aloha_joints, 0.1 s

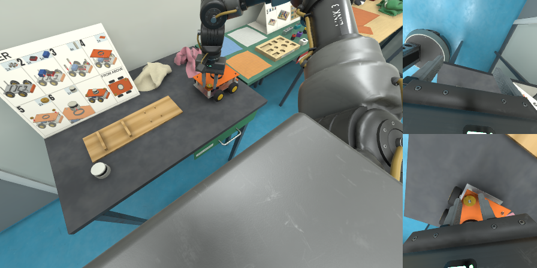R joints 116 44 -129 99 -67 14 -170, 527 -387 870, 0 0 -100, 75 67 0, 36. L joints 135 52 -132 116 -74 21 -118, 450 400 962, 0 0 -100, 100 9 0, 110. Torso joints 643. Base. Head -36 58. Camera 107 -41 1325, 43 -31 -84, -58 -81 0
[2.352, 0.910, -2.309, 2.028, -1.300, 0.370, -2.059, 1.00, 2.021, 0.777, -2.260, 1.735, -1.165, 0.250, -2.972, 0.33, 0.643, 0.000, 0.000, 0.000, -0.624, 1.005]

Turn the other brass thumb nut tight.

[2.352, 0.910, -2.309, 2.028, -1.300, 0.370, -2.059, 1.00, 2.020, 0.777, -2.260, 1.734, -1.164, 0.250, -2.970, 0.03, 0.643, 0.000, 0.000, 0.000, -0.624, 1.005]
